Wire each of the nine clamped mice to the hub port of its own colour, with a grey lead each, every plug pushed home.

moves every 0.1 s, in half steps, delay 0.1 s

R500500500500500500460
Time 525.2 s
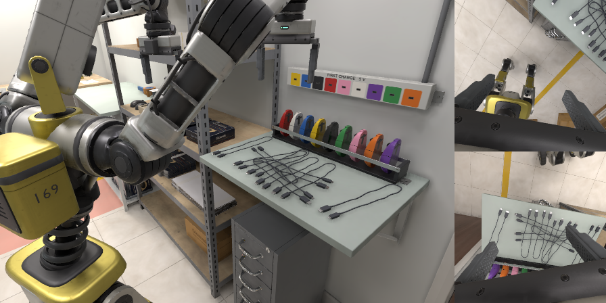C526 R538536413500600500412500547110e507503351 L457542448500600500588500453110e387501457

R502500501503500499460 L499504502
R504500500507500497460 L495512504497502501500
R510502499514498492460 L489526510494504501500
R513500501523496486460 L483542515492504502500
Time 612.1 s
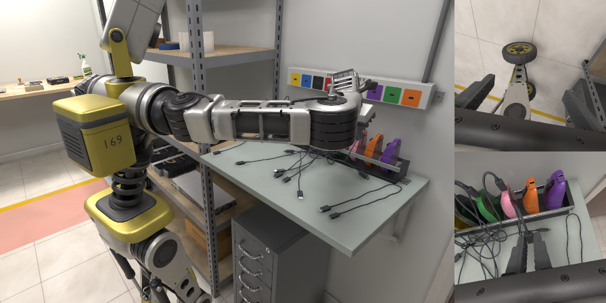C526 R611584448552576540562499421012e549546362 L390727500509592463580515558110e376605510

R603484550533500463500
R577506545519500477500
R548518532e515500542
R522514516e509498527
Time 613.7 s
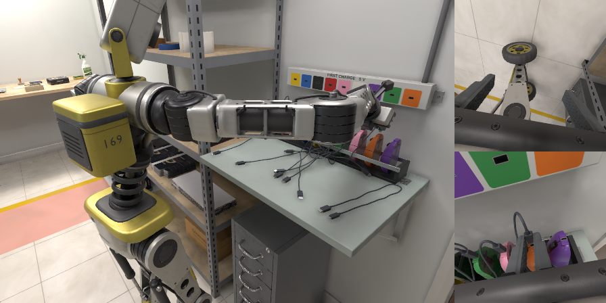C526 R628585458564558550562500421012e552547371 L390727500509592462580515558110e376605510

R498514499
R500514500
R500516500
R501522498497502501500
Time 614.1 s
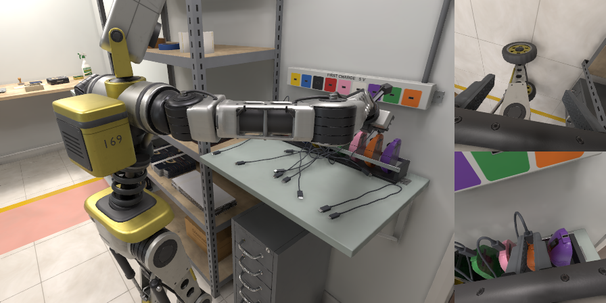C526 R628587458565556551561500421012e552547371 L390727500509592463580515558110e376605510

R501530498496502505500
R501536498493500508500
R500542500
R500546500492500510500
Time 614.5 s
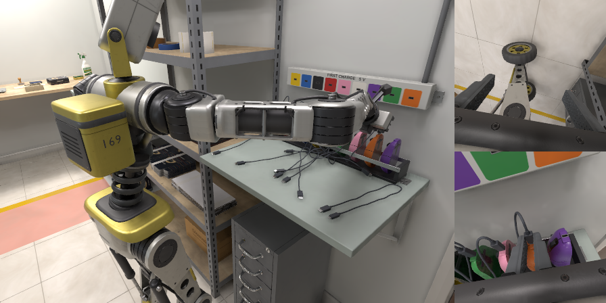C526 R628588458565557550561500421012e552548371 L390727500509592463580515558110e376605510

R500544500
hold
hold
R497526501496500505500
R497518501497500503500
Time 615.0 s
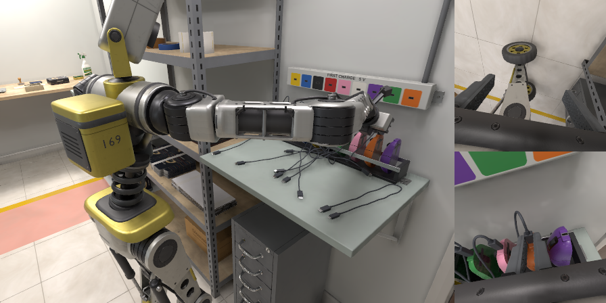C526 R628588458565557550561500421012e552548371 L390727500509592463580515558110e376605510

R497510501497498503500
R499502502499498502511
R499500502
hold
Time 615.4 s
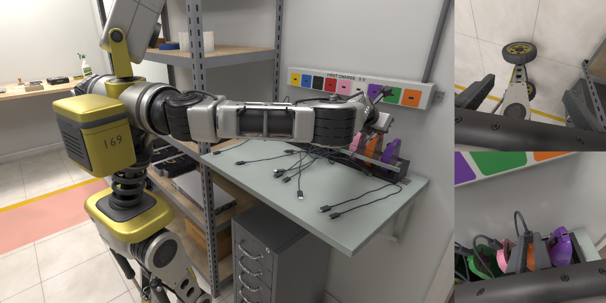C526 R628588458565557551561501421023e552548371 L390727500509592463580515558110e376605510

hold
hold
hold
R482486485
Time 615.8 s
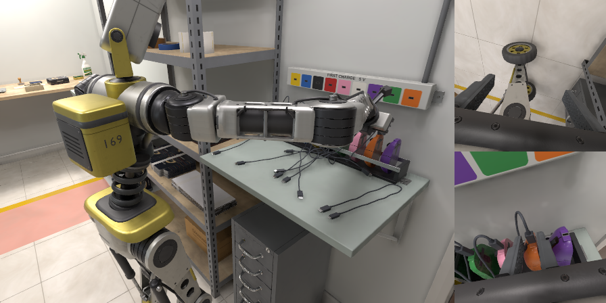C526 R628588458564557551561501421023e552548371 L390727500509592463580515558110e376605510

R463476467497502503500
R442482443491502518500
R427500427484502537500
R420522416474502554500
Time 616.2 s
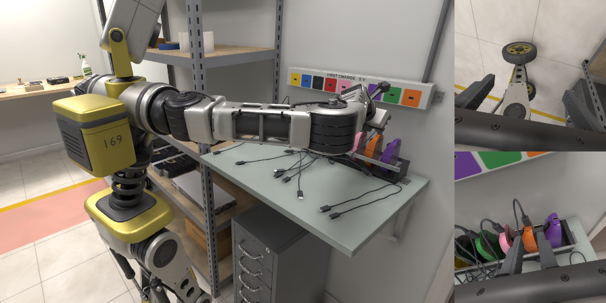C526 R617585446557569545560504420023e548547360 L390727500509592463580515558110e376605510

R421538414467502567500
R423546414466504571500
R423548413461506571500
R424548411460506570500e508490520
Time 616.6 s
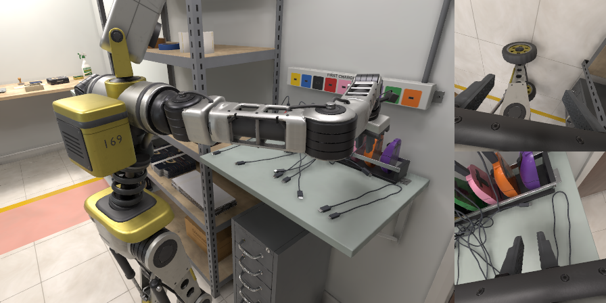C526 R598595425509598519552511415023e547547358 L390727500509592463580515558110e376605510

R423548413458506568500
R425548413457508565500
R427552414453508564500
R431558420458506557500
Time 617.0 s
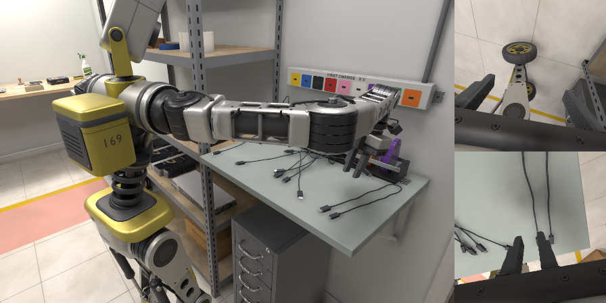C526 R582606406463592488543505410023e549547363 L390727500509592462580515558110e376605510

R437562428464504546500
R454554445477502528500
R472542466
R485522484499500502500
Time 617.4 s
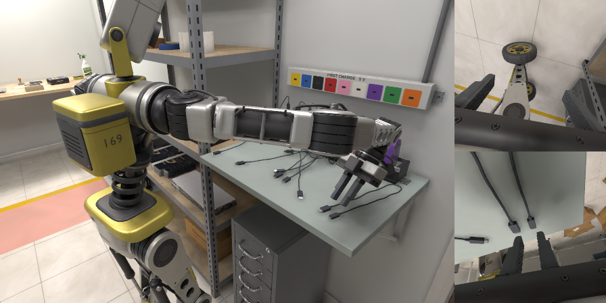C526 R573617395448582476541500409023e550551364 L390727500509592463580515558110e376605510

R496506494
hold
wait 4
R502500501
hold
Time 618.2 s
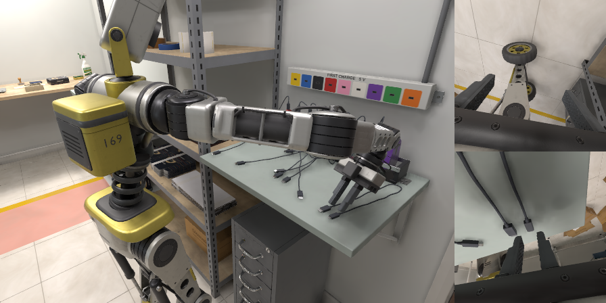C526 R573617395448582477541500409023e549551364 L390727500509592463580515558110e376605510

hold
hold
R499514497
R495528496498498499500
R495532496
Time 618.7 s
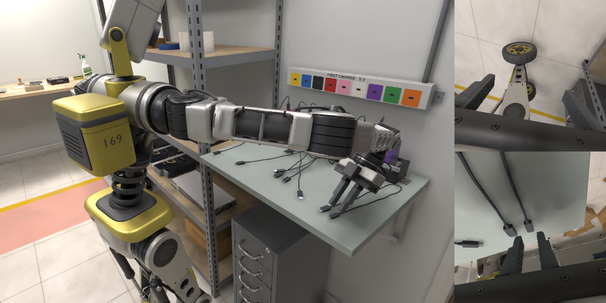C526 R573619395448582476541500409023e549551364 L390727500509592463580515558110e376605510

R496526499
R498514499
hold
hold
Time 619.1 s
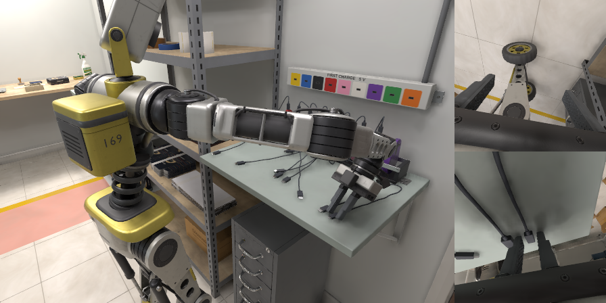C526 R572623395448582475542500409023e550552365 L390727500509592463580515558110e376605510

R500504500500500500477
hold
hold
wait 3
R508478503
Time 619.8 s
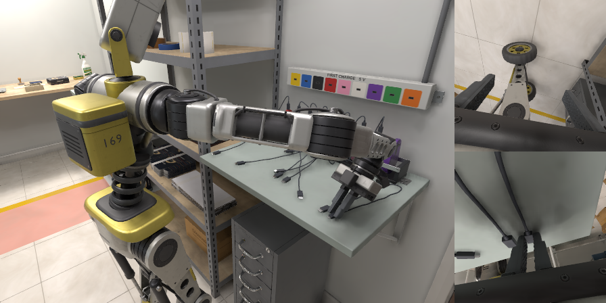C526 R572623395448582476542500409012e550552365 L390727500509592462580515558110e376605510

R519452511501500496500
R542432532512498483500
R564428551524498468500
R579432565536496454500
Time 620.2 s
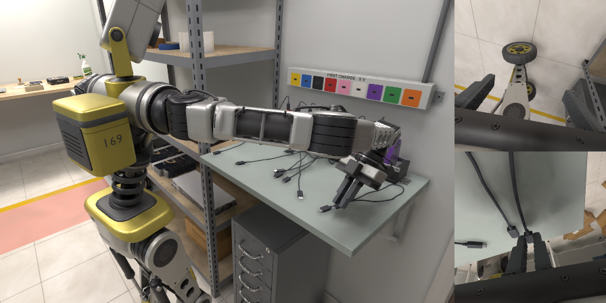C526 R579612400456587481543502410012e550549364 L390727500509592462580515558110e376605510

R587438570544494444500
R591440571544492437500
R592442574544492433500
R592442574542492432500
